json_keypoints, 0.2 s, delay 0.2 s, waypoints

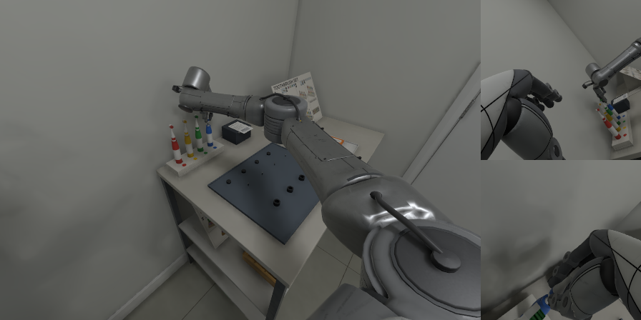R 889 -348 180, 13 0 -99, 68 -73 8, 5, tips 17 38 133, 26 59 135, 7 59 135, -11 46 60. L 560 226 370, 42 -51 -75, -44 61 -66, 104, tips 9 10 133, 25 -112 135, 6 -113 135, -11 -113 131. Base. Head -32 37. Camera 129 -45 554, 67 -42 -61, -53 -85 0
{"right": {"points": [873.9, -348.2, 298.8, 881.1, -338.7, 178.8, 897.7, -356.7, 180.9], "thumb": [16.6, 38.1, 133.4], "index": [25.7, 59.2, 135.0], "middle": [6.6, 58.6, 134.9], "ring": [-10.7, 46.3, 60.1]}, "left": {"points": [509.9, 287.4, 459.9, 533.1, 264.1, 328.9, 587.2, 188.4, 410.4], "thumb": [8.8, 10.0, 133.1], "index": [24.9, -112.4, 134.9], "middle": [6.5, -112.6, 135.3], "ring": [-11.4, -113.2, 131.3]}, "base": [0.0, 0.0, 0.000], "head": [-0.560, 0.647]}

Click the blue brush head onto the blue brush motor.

{"right": {"points": [873.9, -348.9, 295.4, 883.1, -340.8, 175.6, 896.7, -355.3, 177.3], "thumb": [15.6, 54.9, 127.2], "index": [23.8, 49.4, 131.1], "middle": [6.6, 52.1, 131.4], "ring": [-10.7, 46.1, 60.4]}, "left": {"points": [511.1, 287.1, 459.3, 534.2, 263.9, 328.4, 588.4, 188.1, 409.8], "thumb": [8.8, 9.9, 133.1], "index": [24.9, -112.5, 134.8]}, "base": [-0.1, -0.1, 0.001], "head": [-0.547, 0.645]}
